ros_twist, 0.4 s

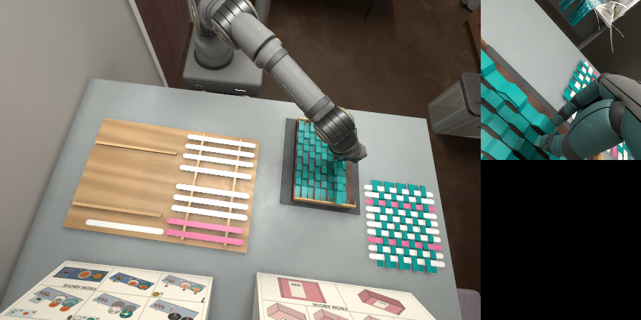R 459 426 87, -1 -1 -100, 5 100 -1, 5, tips 12 26 104, 13 51 105, 5 37 61. Base. Camera 710 133 690, -33 1 -94, -10 99 5

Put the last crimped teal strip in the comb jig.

twist: {linear: {x: -0.015, y: 0.061, z: -0.043}, angular: {x: 0.00, y: 0.00, z: 0.00}}
gripper: {position: 0.002}
thumb: {thumb_x: 0.000, thumb_y: 0.000, thumb_z: 0.000}
index: {index_x: 0.000, index_y: 0.000, index_z: 0.000}
middle: {middle_x: 0.000, middle_y: 0.000, middle_z: 0.000}
cmd_vel: {linear: {x: 0.000, y: 0.000}, angular: {z: 0.000}}
